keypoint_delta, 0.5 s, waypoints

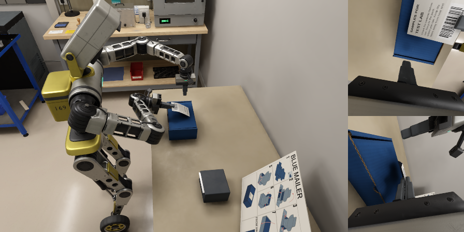R -10 797 940, 96 26 7, 26 -97 2, 0. L 66 792 1058, 0 100 0, -100 0 -7, 0. Base. Camera 945, 0 68 73, 100 0 0

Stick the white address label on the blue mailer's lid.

R501514484501496501498505501 L517516405495500500504500501 B500500500
